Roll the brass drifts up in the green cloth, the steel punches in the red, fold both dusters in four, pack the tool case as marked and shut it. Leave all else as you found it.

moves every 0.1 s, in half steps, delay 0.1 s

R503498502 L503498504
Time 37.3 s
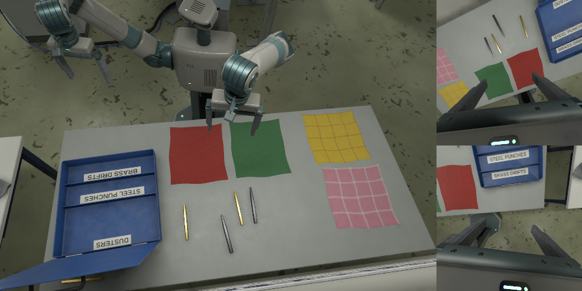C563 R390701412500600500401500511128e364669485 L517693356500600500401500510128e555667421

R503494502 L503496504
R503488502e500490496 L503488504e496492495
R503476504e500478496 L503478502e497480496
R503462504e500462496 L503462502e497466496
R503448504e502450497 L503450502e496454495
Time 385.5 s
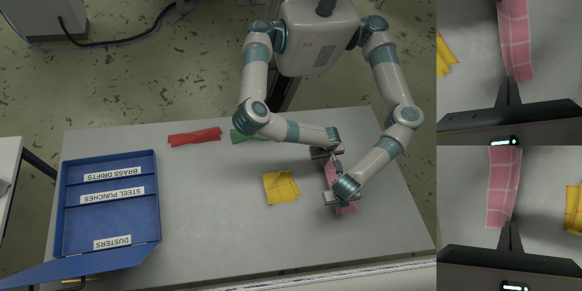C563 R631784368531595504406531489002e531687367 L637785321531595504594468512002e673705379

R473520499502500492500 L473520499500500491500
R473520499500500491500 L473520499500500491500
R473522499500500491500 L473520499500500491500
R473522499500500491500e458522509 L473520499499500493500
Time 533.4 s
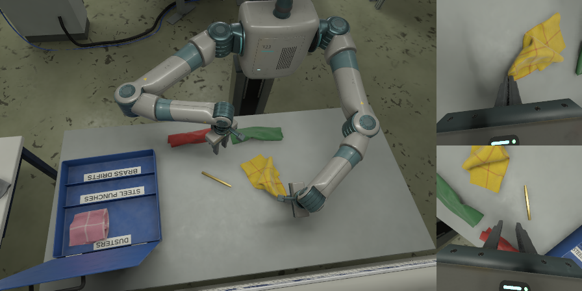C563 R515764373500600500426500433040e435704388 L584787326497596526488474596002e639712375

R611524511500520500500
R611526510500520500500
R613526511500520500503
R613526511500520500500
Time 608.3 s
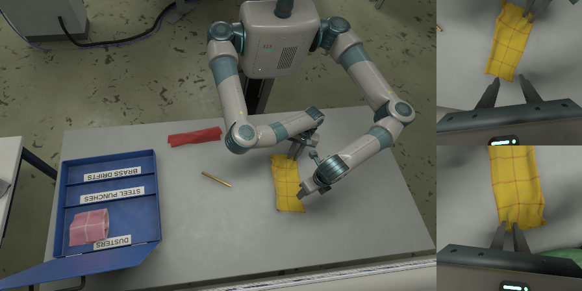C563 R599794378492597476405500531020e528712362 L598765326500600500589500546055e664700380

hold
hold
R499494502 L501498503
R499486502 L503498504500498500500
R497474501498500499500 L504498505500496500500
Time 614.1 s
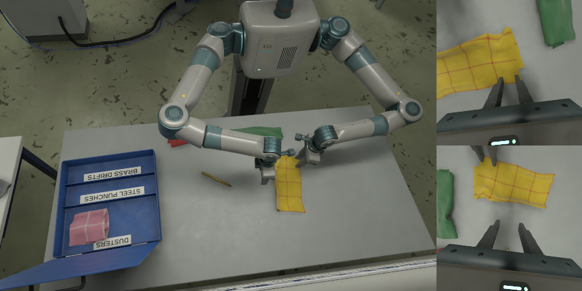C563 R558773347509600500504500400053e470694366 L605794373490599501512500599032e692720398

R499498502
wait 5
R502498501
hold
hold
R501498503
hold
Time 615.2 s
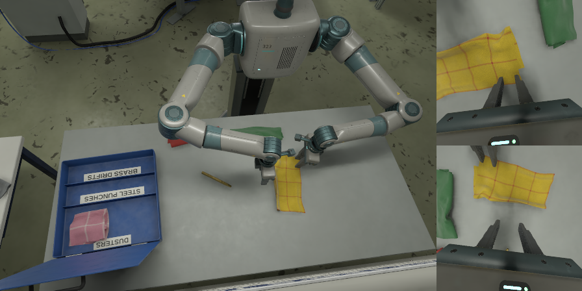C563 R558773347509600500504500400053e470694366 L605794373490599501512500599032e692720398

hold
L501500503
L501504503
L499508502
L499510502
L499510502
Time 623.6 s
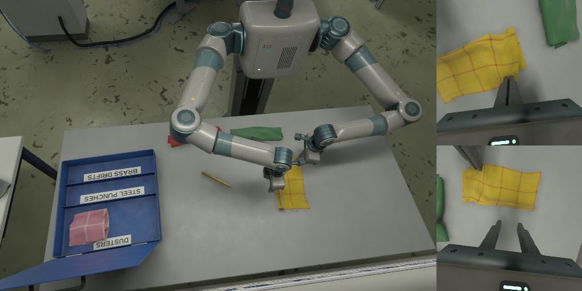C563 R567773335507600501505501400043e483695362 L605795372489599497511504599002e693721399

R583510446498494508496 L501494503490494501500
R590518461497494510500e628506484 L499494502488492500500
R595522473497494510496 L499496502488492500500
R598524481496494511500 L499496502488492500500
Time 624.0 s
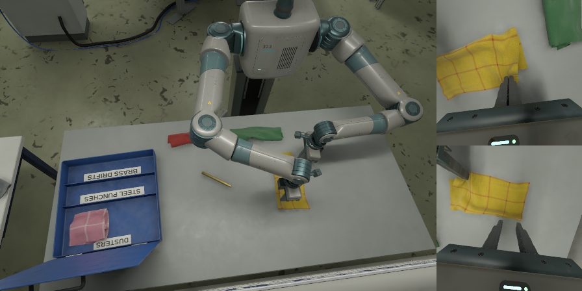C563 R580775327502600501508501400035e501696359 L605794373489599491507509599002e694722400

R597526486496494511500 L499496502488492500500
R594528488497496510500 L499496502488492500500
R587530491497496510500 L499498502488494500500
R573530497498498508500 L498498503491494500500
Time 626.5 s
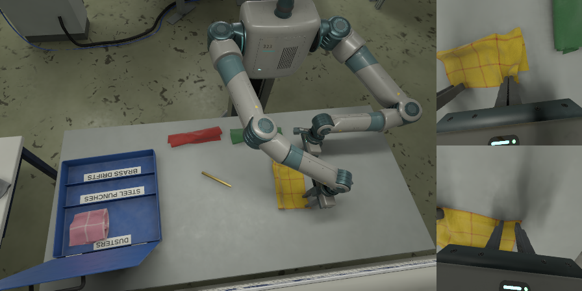C563 R608794326486599498512500401032e544708365 L605794373489597480499520598002e695724401

hold
R497500501
R496504503
R496506503
R496508503
hold
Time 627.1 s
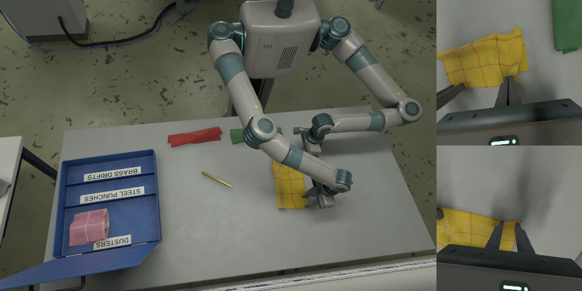C563 R608794326486599498512500401032e544708365 L605794373490597480499520598002e695724401

R496506503
R496506503500500500495
R497504505
R496504507500500500494
R497506510 L499498502
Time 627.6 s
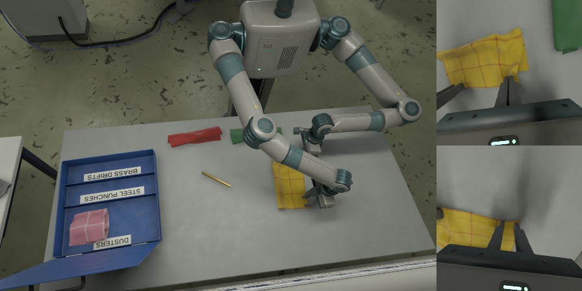C563 R608794326486599498512500401022e543708365 L605794373490597480499520598002e695724401

R496504511500500500496
R496504511
R496504511500500500495
R496504511
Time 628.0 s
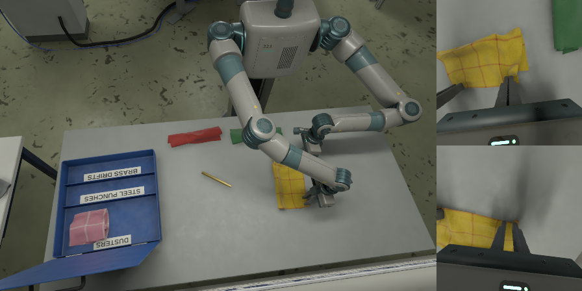C563 R608794327486599498512499401013e542708365 L605794373490597480499520598002e695724401

R496504511502500501493
R496504516502500501493
R496504516502500501495
hold
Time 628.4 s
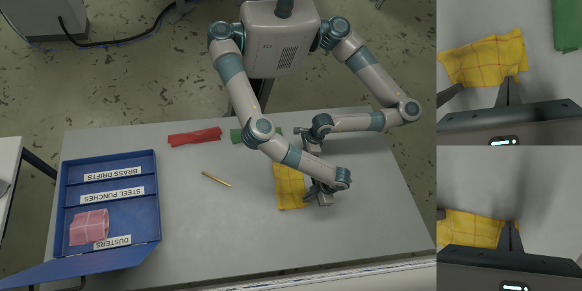C563 R608794328486599498512500401002e542707364 L605794373490597480499520598002e695724401

hold
R496504507500500500500
R497504505
hold
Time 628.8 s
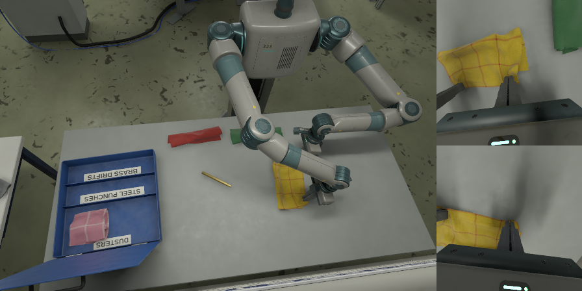C563 R608794329486599498512500401002e541707364 L605794373490597480499520598002e695724401

hold
R498500503 L497496501498498499500
R495496504 L496492500498496499500
R495488504 L493486501
R494482503 L491482500498494499500
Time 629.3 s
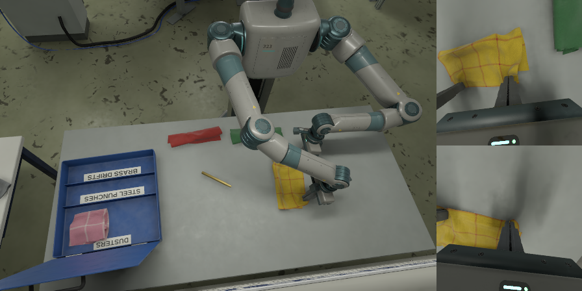C563 R608794329486599498512500401002e541707364 L605793372490597480498520598002e695723401

R492474502 L488476500498494499500
R489468503 L487472499
R483464502 L479468500498496499500
R477460501 L475464500
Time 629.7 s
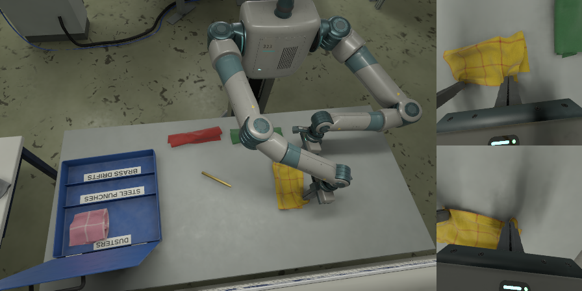C563 R607790329486599498512500401002e539705363 L603789372491597479495521598002e693722399

R473460499 L471460498
R470458500 L470458497
R469458499 L467458498
R470458500502500501500 L469460499
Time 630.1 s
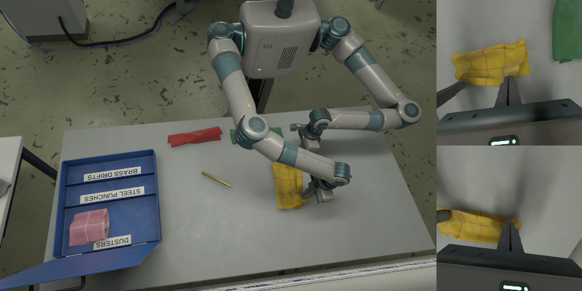C563 R603784329486599498512500401002e534701362 L599784372491597478495521598002e689719395

R469458499 L467460498
R469460499501500498500 L467460498
R467462498 L464462498499500497500
R463464497500500496500 L463464497
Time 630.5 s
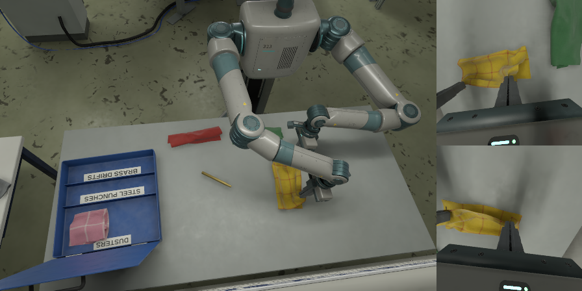C563 R598779328486599499512500401002e529698361 L595778371491597478495521598002e684716391

R463466497e457476494 L461466496500498496500
R460466498501500494500 L461468496500498496500
R462468499 L460468498501498494500
R461468496501500494500 L460468498
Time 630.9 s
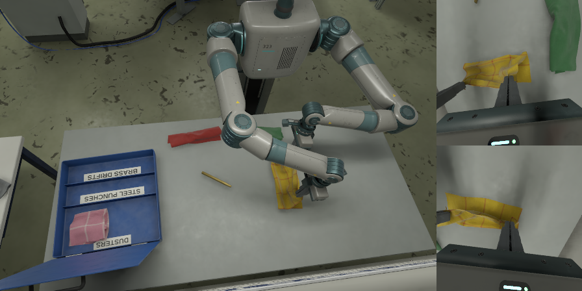C563 R593774328489599499512500401002e522694360 L589773370494597479494521598002e677713386

R463468497501500494500 L460468498499500493500
R463468497501500494500 L463470497
R467474498 L467474498
R473480499 L473478499499498497500
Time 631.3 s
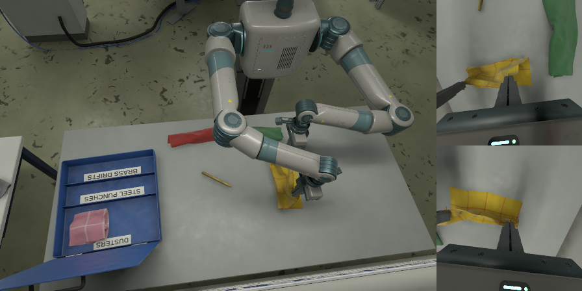C563 R587769327492600499512500401002e514691359 L583769370497598479495521598002e669709382

R484486500501500498500 L484486500
R492492502
hold
hold
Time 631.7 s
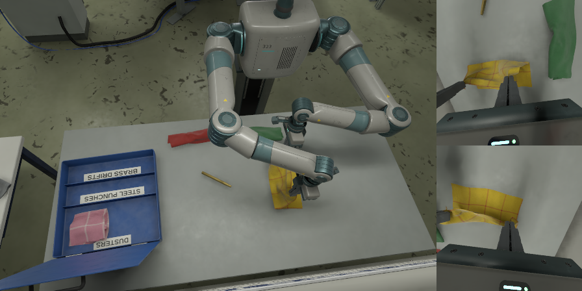C563 R585768327493600500512501401002e512691359 L581767369498598478494521598002e667708381

hold
hold
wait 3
R503502502499500502500 L503504502
R509510505 L509510505499502502500
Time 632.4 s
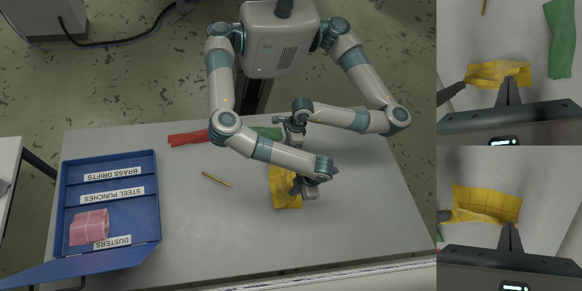C563 R585768327493600500512501401002e512691359 L581767369498598478494521598002e667708381

R517518507499500506500 L515518506500502504500
R523526508499500506500 L521524507501502507500
R527528508498500508500 L526530507500502509500
R526532507498500508500 L528532507500502509500
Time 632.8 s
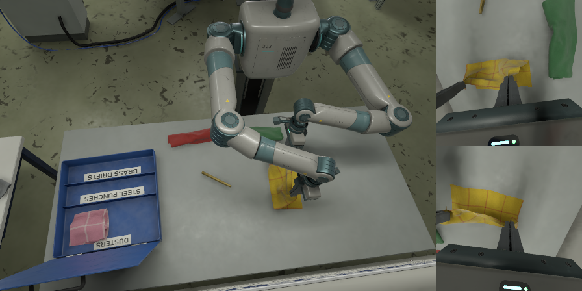C563 R588771327490600499512501401002e517693359 L583770370495598479495521598002e672711384

R526532507498500508500 L526534507
R524534506 L526534507500500504500
R526534507e545520505 L524536506
R524536506 L524536506499500502500e536520522
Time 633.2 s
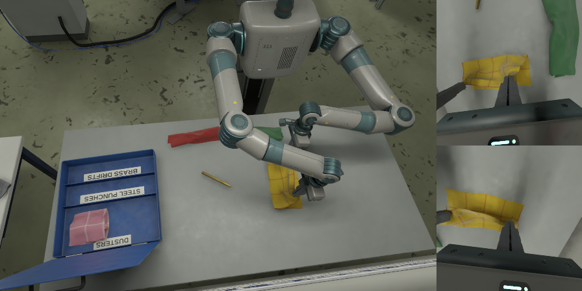C563 R592776328486599499512501401002e523696360 L588775371491597479495521598002e678715387

R526536507 L523538508
R524536506 L524536506
R522536505 L521536507
R519536506 L521536507
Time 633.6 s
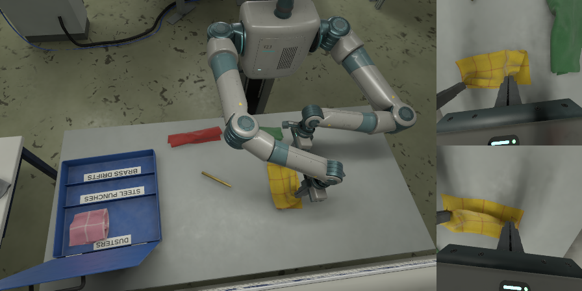C563 R596782329486599499512501401002e528699360 L591781371491597478495521598002e682718390

R516534504 L518534505
R513532505 L514530503
R511528504 L511528504
R509528505 L511528504
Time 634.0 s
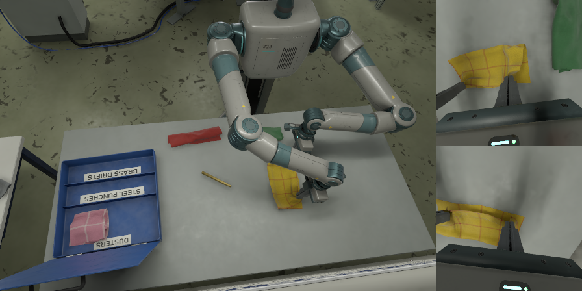C563 R599787329486599499512501401002e531702361 L594786372491597478495521598002e685721393

R509526505 L510528503
R507526504 L508526502
R507522504 L507522504
R505518503 L505518503
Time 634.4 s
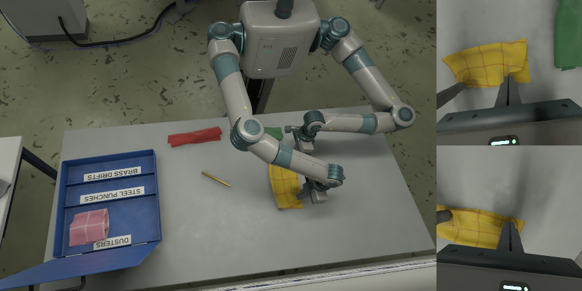C563 R600791330486599499512500401002e533705362 L596791372491597478495521598002e686724395

hold
hold
hold
hold
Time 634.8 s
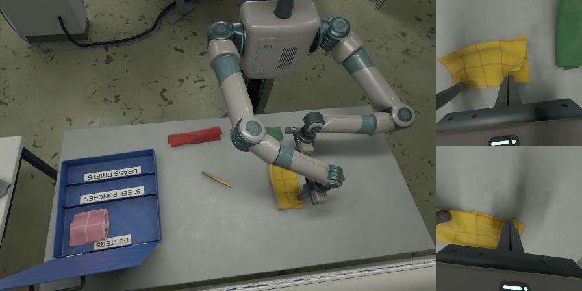C563 R601793330486599499512500401002e533707362 L597793372491597478495521598002e687725395

hold
hold
R496498503
hold
R495498502
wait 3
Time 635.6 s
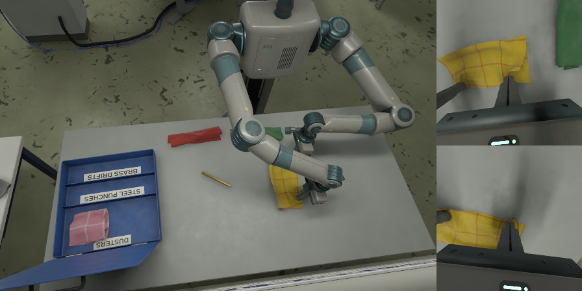C563 R601794330486599499512500401002e533707362 L597793372491597478495521598002e687725395

hold
R498498499500500500510 L497500505500500500510
R499500497500500500515 L498500508500500500515
R499500493 L496502511
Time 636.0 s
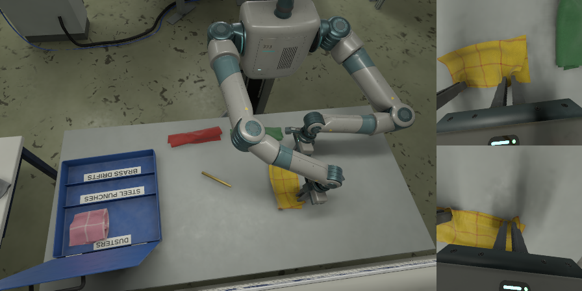C563 R601794329486599499512500401017e533707362 L597793373491597478495521598017e687725395

R500500491500500500510 L497502514500500500510
R500500488 L496500516
R499498486500500500510 L496500519500500500510
R499494486 L496496519
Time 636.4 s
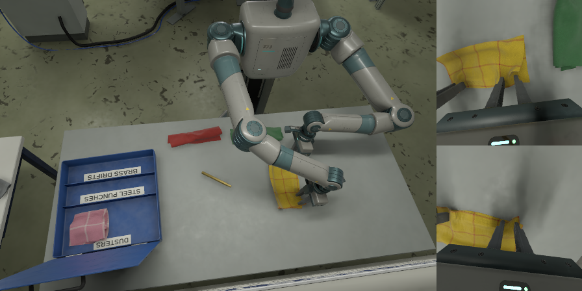C563 R601794328486599499512501401037e535707362 L597793374491597478494521598037e687726396

R499488486 L496492519
R497478489 L498480515
R492466493498500499505 L500466509500500500505
R480458498499502497500e477474492 L502458505501500498500
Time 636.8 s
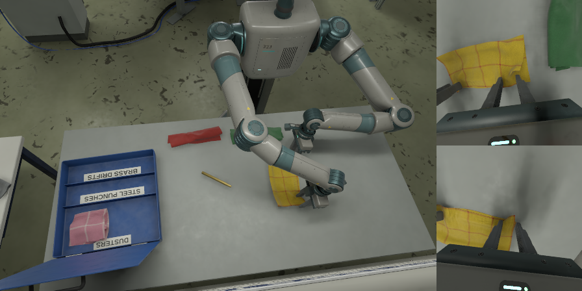C563 R601792325486599499512501401042e535706362 L597791377490597478494521598042e687725395

R468454500499502493500e455468486 L503456502503500499500
R446458502501502489500 L504460500505498498500
R431460505502502485505 L504464497507498499505
R418466507503504483500 L505470498510498499500
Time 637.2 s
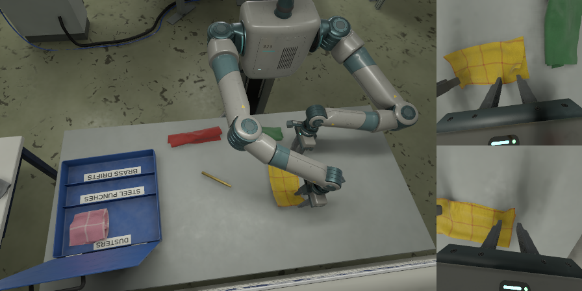C563 R595785325490600499512500401047e525701360 L598785377491598480494519598047e688720395

R414466507502504480503 L506472497510498499503
R413466509502504480500 L507474495512498500500
R415468512504504481500 L506474490512498500500
R430472534503504483500e387490506 L504478472512498500500
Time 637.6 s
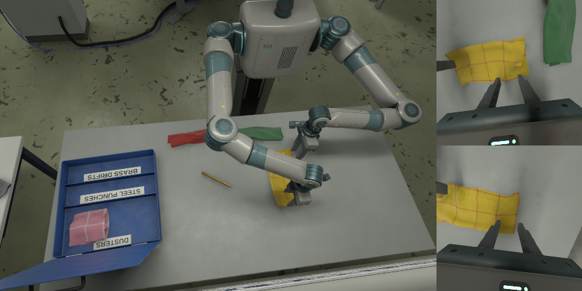C563 R582781326500600499509499400050e504699359 L599781375492599486493513599050e688717394

R445480557502502488503e409490507 L501480453512500500503
R465488579502502492500 L500484434512500500500
R477494590503502495500 L500486422512500500500
R483498596503502495500 L499490415512500500500
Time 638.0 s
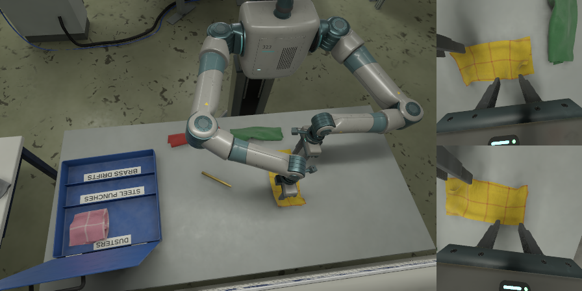C563 R575778336506600500508500400053e491698360 L599779367492599492493507600053e687715392

R488498596 L498492417511500501500e471486479
R490498584502502497500 L497494427509500500500
R491498566 L498494442506500501500
R494498543 L499496465
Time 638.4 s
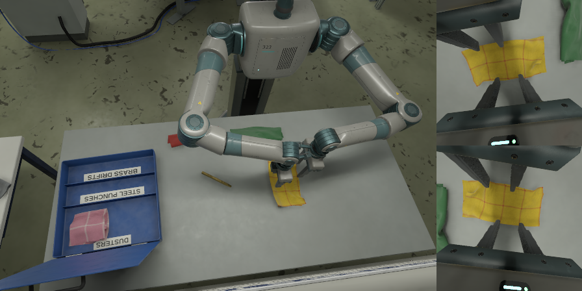C563 R574778348508600500507500400053e485698361 L599778355492600498493501600053e683713389

hold
hold
R499498506
hold
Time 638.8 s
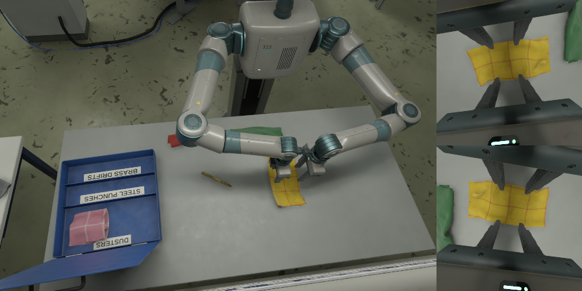C563 R573778351508600501507500400053e485698361 L599778353491600499493500600053e682712389

L499498502
R499500502 L499500502
R497512505 L498512503
R496526507 L498526508
R493546512 L495548513
R491560516498500499500e499534502 L495562518
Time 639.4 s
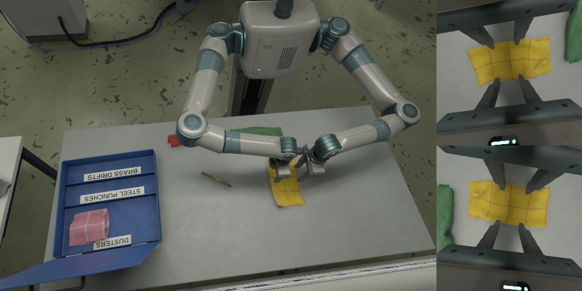C563 R573780351508600501507500400053e484700361 L599780353491600499493500600053e682714389

R492560514 L494564515
R495554513 L495556513
R498544508 L498544508
R499534506 L499536506
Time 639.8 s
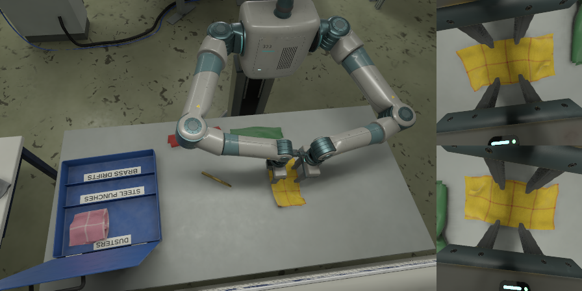C563 R572789353509600500507500400053e484705362 L598789355491600499493500600053e681720390

R499526502 L501526503500500500500
R499518502 L501520503
R499510502
hold
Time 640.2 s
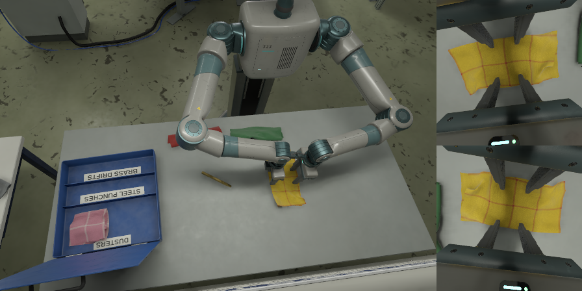C563 R572794353509600500507500400053e484707362 L598794355491600499493500600053e681722391

L499500502
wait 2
R499500502 L499500502
R501504503 L499504502
R501506503 L499506502
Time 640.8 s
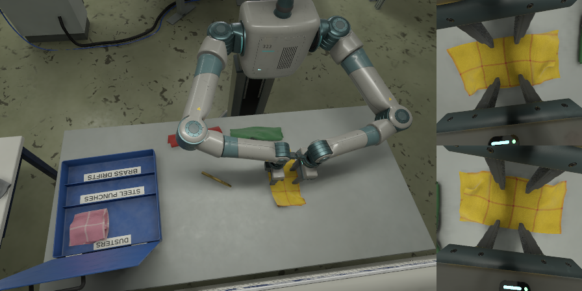C563 R572794353509600500507500400053e484707362 L598794355491600499493500600053e681722391

R501508503 L499508502
R501508503 L499508502
hold
R499506502500500500495 L499506502500500500495
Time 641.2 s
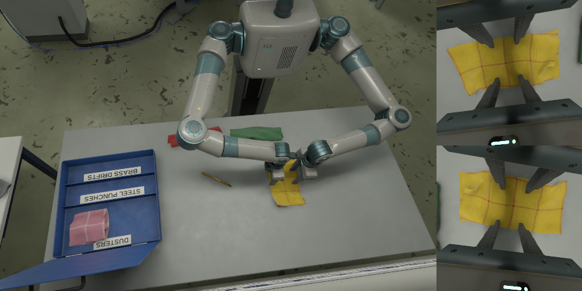C563 R572795354509600500507500400053e484708362 L598795355492600499493500600053e681722391

hold
R499504502 L499504502
hold
R499504502500500500494 L499504502500500500494
hold
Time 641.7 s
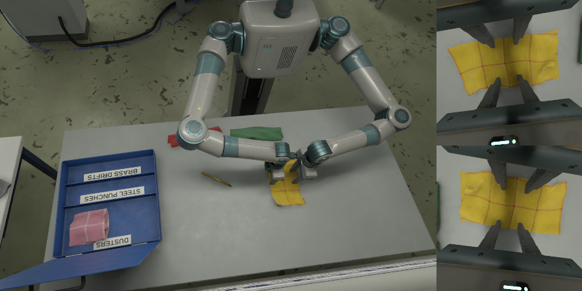C563 R572795354509600500507500400042e484708362 L598795355492600499493500600042e681722391

hold
hold
R499504502500500500494 L499504502500500500494
hold
hold
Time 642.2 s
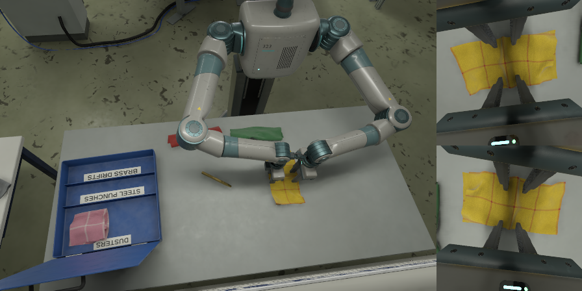C563 R572795354508600500507500400036e484708362 L598795355492600499493500600036e680722390

hold
R499504502500500500494 L499506502500500500494
hold
L501504503
hold
R499504502500500500494 L501504503500500500494
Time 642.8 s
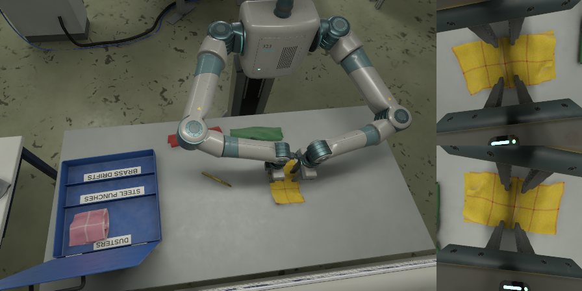C563 R572795354509600501507500400030e484708362 L598795355492600499493500600030e680722390

L499506502
hold
hold
R499504502500500500494 L501504503500500500494
hold
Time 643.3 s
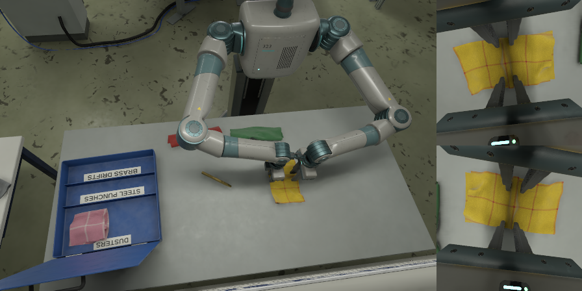C563 R572795354509600501507500400019e484708362 L598795355492600499493500600019e680722390

hold
R499506502 L501506503
R499504502500500500494 L501506503500500500494
hold
hold
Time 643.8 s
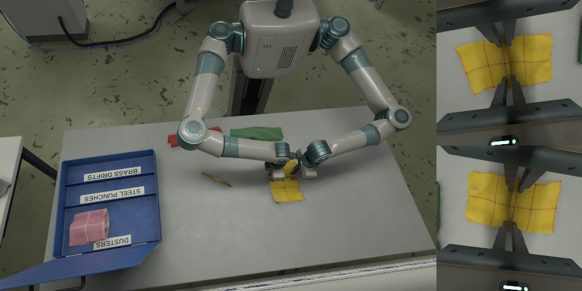C563 R572795354509600501507500400013e484708362 L598795355492600499493500600013e680722390

L501504503
R499506502500502500493 L501504503502500501493
R499504502500502500493 L501506503502500501493
L499506502500500500495
R497506501500500500500 L501506503500500500495
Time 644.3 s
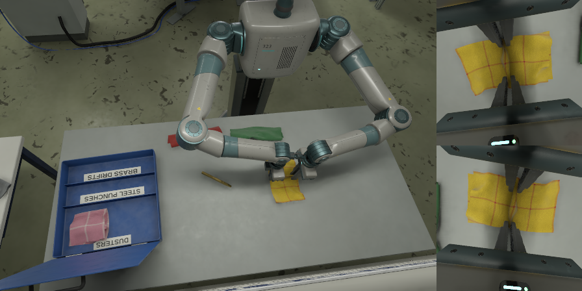C563 R572794354509600501507500400008e484708362 L598794355492600499493500600010e680722391

L501504503500500500495
hold
R499504502 L501506503
hold
